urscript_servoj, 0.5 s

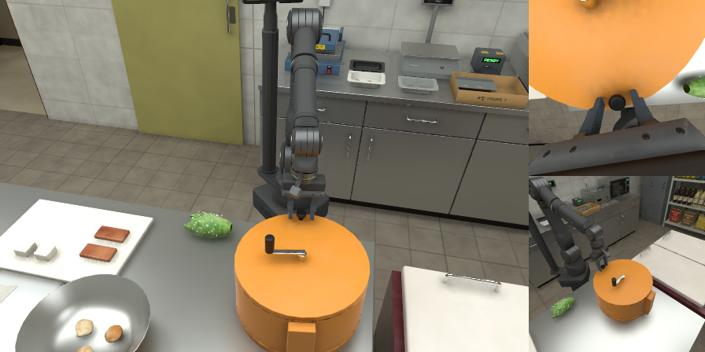R joints 34 -6 117 0 64 1, 275 -173 193, 8 -5 -100, -58 -81 0, 48. Camera 924 -699 951, -68 42 -60, 53 85 0
servoj([0.5962, -0.1123, 2.0419, -0.0020, 1.1183, 0.0257])
rq_move(145)

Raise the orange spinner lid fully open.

servoj([0.5964, -0.1130, 2.0422, -0.0022, 1.1200, 0.0261])
rq_move(255)
